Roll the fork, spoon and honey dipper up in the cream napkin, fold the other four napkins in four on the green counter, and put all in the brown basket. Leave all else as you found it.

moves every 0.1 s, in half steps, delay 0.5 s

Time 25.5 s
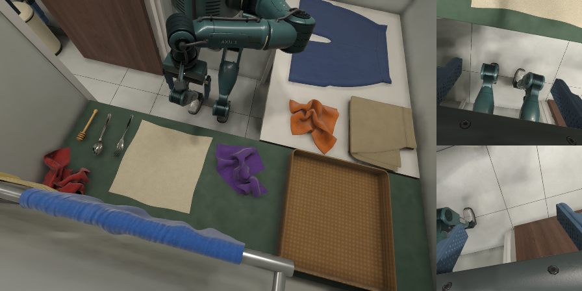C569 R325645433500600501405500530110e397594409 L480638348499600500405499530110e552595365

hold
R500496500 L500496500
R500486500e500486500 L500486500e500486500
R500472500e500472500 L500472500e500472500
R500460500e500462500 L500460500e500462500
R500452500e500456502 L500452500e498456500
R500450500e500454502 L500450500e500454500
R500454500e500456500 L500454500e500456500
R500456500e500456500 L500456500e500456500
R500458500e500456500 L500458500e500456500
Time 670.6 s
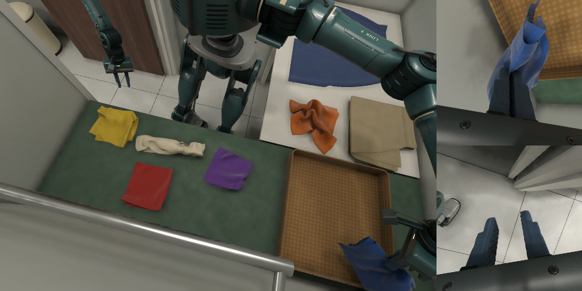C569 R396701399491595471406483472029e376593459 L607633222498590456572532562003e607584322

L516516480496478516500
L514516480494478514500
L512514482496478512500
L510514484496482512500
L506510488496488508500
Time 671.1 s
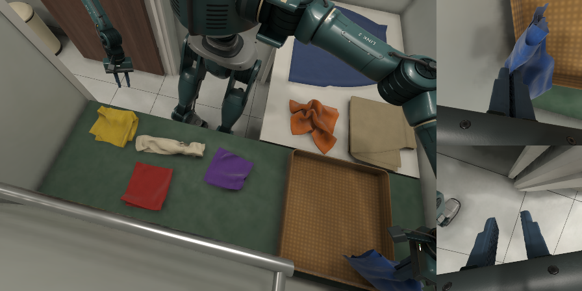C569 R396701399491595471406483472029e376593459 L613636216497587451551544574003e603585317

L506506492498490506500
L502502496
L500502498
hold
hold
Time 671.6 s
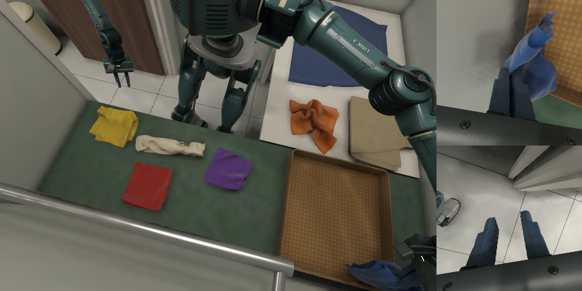C569 R396701399491595471406483472029e376593459 L616640211495584446530552580003e598587313

hold
hold
hold
hold
hold
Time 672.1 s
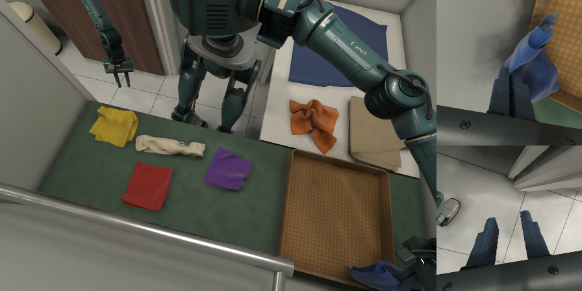C569 R396701399491595471406483472029e376593459 L616641211495584446527553580003e597588312

L502512502492504496500
L504526504484510492500
L510538518482512490500
L512544534484510490500
L516546552486506490500
L519546562490504492500
L521544564494504492500
L519540558498502492500
L510524536
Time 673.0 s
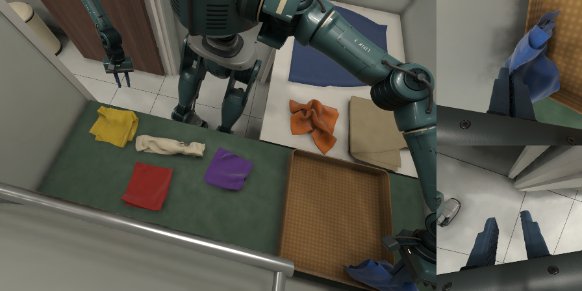C569 R396701399491595471406483472029e376593459 L618648214497577437536560571003e606588321

L502508514
L500502502500500500500
hold
hold
hold
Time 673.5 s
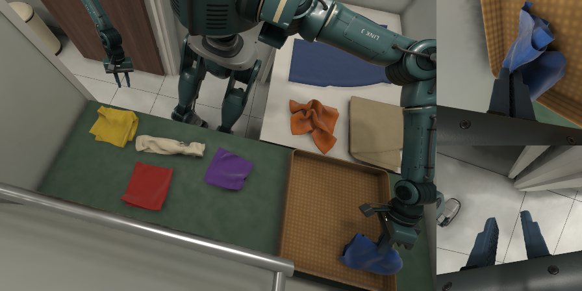C569 R396701399491595471406482472029e376593459 L623659229501574432543561567003e614585333

hold
L496482500504502498500
L492460502510506496500
L486440506516508496500
L478432508520510494500
L474438508522514492500
L472452510520516492500
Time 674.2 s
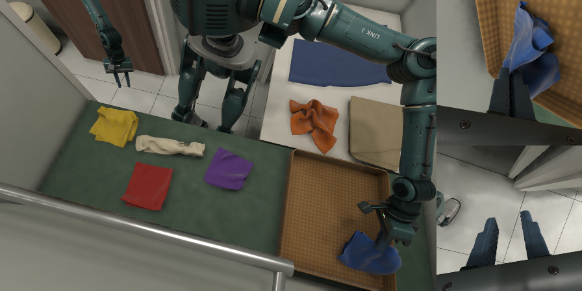C569 R396701399491595471406483472029e376593459 L623659229501574433543560567003e615585333

L466466512516520492500
L460474514514524490500
L452478516512526490500
L444482519510526490500
L442484521510526488500
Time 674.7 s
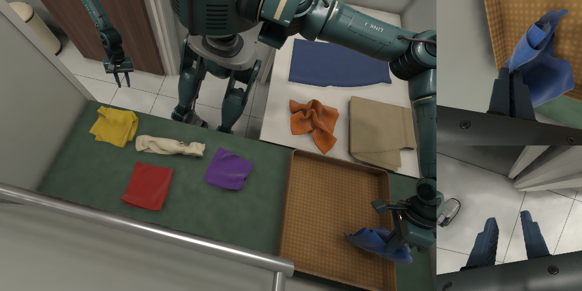C569 R396701399491595471406483472029e376593459 L617643231500584446553546571003e615583335

L438486521512526490500
L434490521512528490500
L434492523512528490500
L434494523512526490500
L432496523510526490500
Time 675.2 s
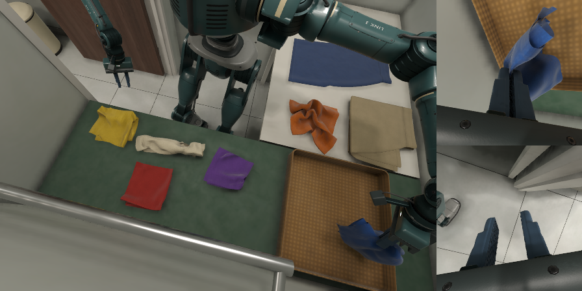C569 R396701399491595471406483472029e376593459 L605636235497590456572532562003e615583334

L426500525510528492500
L422502527510528494500
L416504529508528494500
L414504531508530494500
Re498500500 L414502529510530496500e478502470
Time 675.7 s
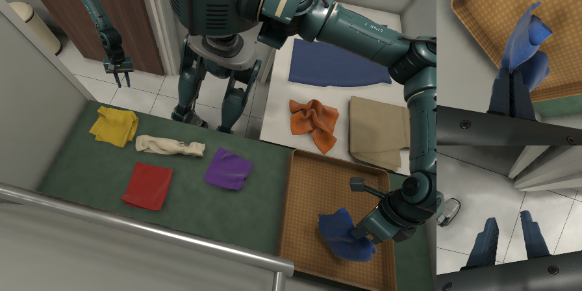C569 R396701399491595471406482472029e376593459 L587634241497594467588518544003e613583330

L416502527510528496500
L428500525508528496500
L438508523508528494500
L454524516508522496500
L464542514506516496500
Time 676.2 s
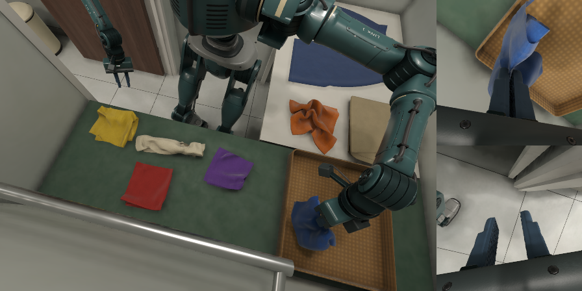C569 R396701399491595471406483472029e376593459 L565635249496597476598509519003e608585324

L478552508504510498500
L494552504504506498500
L520538496500502498500
L544522488498500498500
L564512481498500498500
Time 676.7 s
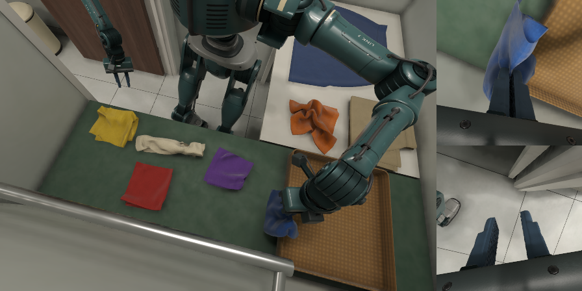C569 R396701399491595471405483472029e376593459 L548638255495599485600504496003e602587317

L570512479496500496500
L566516481
L558520485498498498500
L552524488498498498500
L550530488496498498500
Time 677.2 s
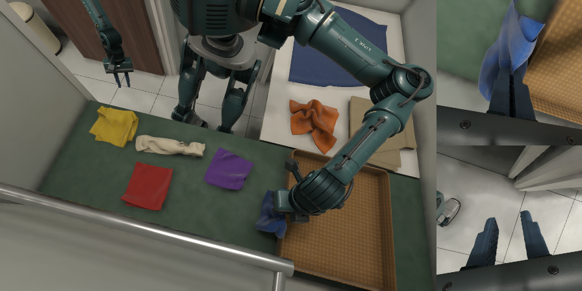C569 R396701399491595471406483472029e376593459 L552648254497599486600502493003e604588318

L548532488496498498500
L548534490498496496500
L546534490498496498500
L546534490498494500500
L546534490496494500500
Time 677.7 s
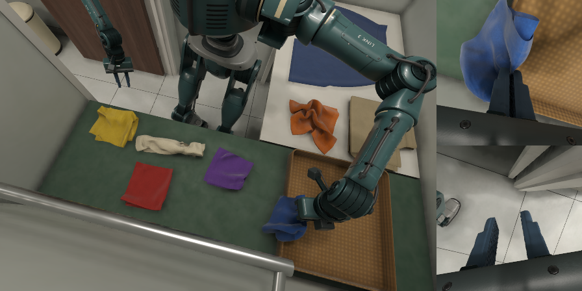C569 R396701399491595471406483472029e376593459 L569654249500599483600499494003e607588323

L544534492498494500500
L540532492498494500500
L530530494498496500500
L524522496
L516514496498498498500
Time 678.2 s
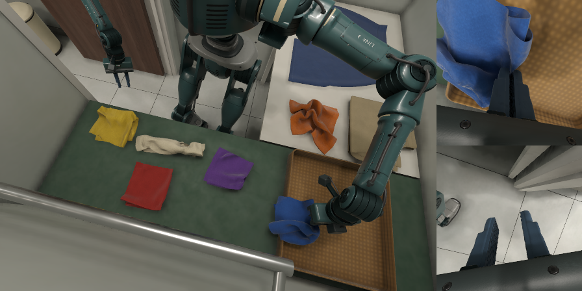C569 R396701399491595471406483472029e376593459 L581663246501598481600498498003e608588324

L508508498
hold
hold
hold
L512506498500496502500
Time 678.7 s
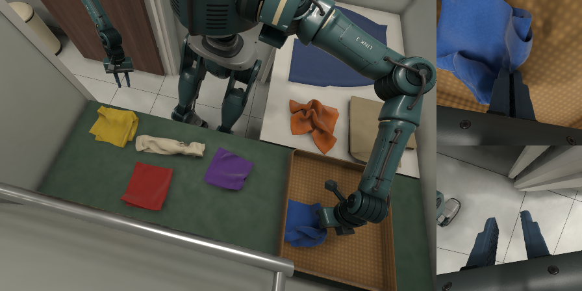C569 R396701399491595471406483472029e376593459 L590671244502598480600498502003e608590323

L524514496500492502500
L534522494500488504500
L542526492498486504500
L544524492498484504500
L540518494498484504500
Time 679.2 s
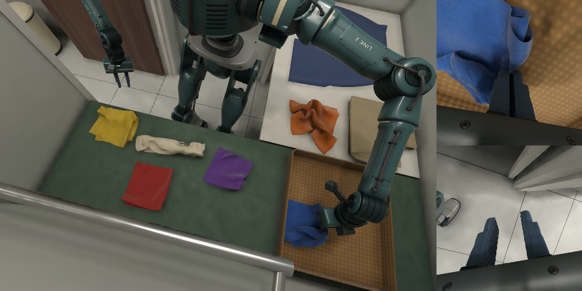C569 R396701399491595471406483472029e376593459 L592672244503598479600498504003e608590323

L538512496496480506500
L534508496496476508500
L532504496498474508500
L528504498498474508500
L528504500496474508500
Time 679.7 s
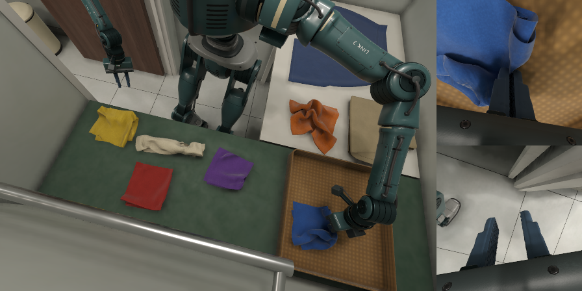C569 R396701399491595471406483472029e376593459 L602678242502598478599502517003e606592322

L528504500496474508500
L526504500496474508500
L524504500498472508500
L524502502498474508500
L522502502498476510500
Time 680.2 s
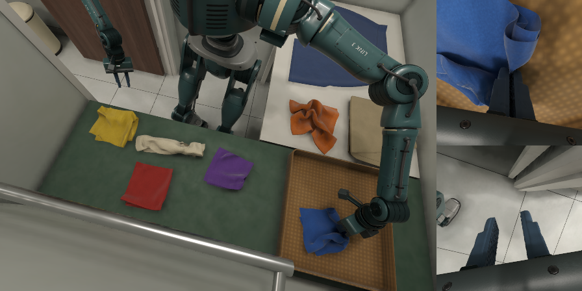C569 R396701399491595471406483472029e376593459 L611680242499597476591511539003e607593322

L522502502498474510500
L522502504498474510500
L522502504498474510500e500496498
L522502506500474510500
L518502506498474510500
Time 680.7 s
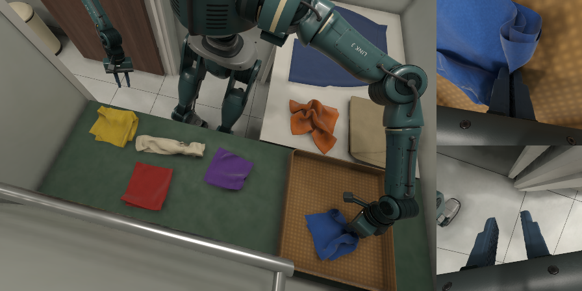C569 R396701399491595471406483472029e376593459 L618681242497596473578519560003e607594323

L516504508498474510500
L516502508500476512500
L516500510500476512500
L512502510500476512500
L512502512500474510500
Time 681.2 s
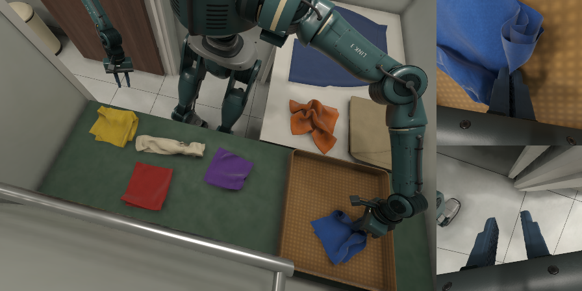C569 R396701399491595471406483472029e376593459 L623681243495595471558527577003e607594323

L510502512500478510500
L508502510500480510500
L506502506500486508500
L504502506500490504500
hold
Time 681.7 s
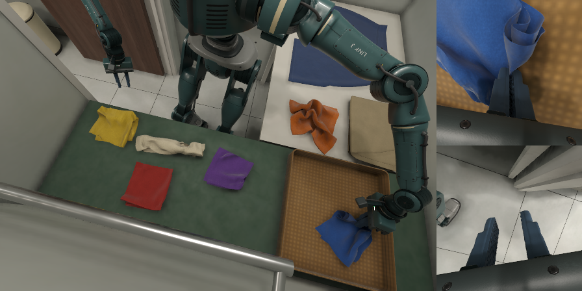C569 R396701399491595471406483472029e376593459 L627682246491595469535532588003e608593325

hold
L500500500
hold
L500500500500500500509
L500500502
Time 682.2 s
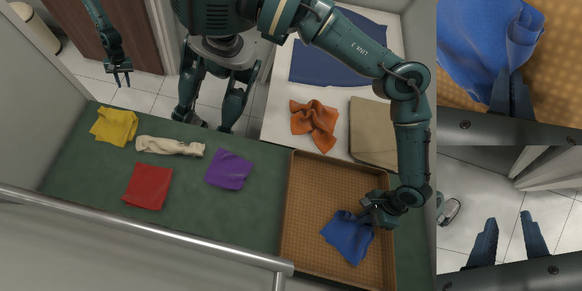C569 R396701399491595471406483472029e376593459 L628682248490594467523534591003e609593326

L502500502500500500519
L502500504
hold
hold
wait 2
L502488504
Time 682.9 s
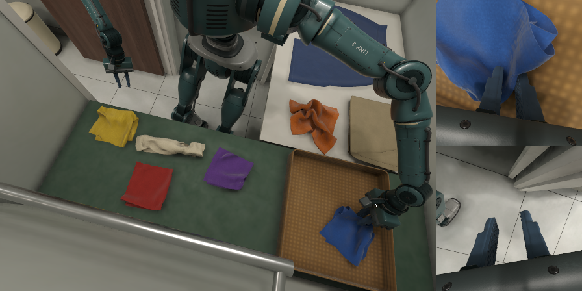C569 R396701399491595471406483472029e376593459 L629682248490594467523534591024e610592326

L502474506
L500458506
L496448504498500498503
L492446502498500494500
L486446498496500492500
L480450496494500490500
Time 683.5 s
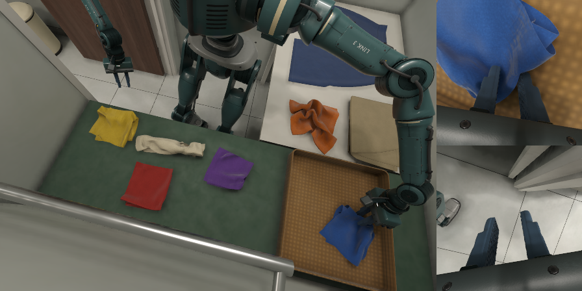C569 R396701399491595471406483472029e376593459 L629679249490594467523534591024e611590328

L474450492494500490503
L472454490494500492500
L472462490496500494500
L478474492496500494500
L482482494
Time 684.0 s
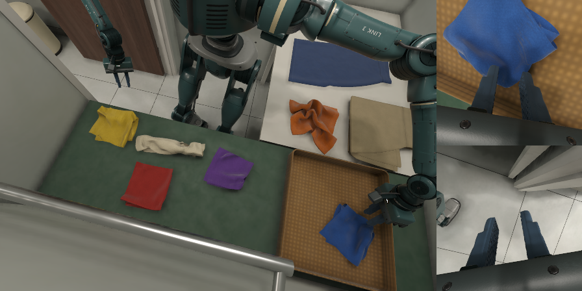C569 R396701399491595471406483472029e376593459 L626665249496593464525535590027e616581336

L490492496
hold
L500500500
hold
L500500500500502498500
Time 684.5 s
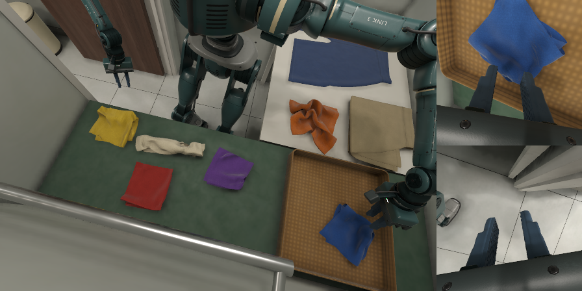C569 R396701399491595471406483472029e376593459 L620656247501592461527537589030e617578339

L500496500500502494500
L498492502498502490503
L498486504498502482500
L498480504498504476500
L498478504496504474500
L498478504496504474500
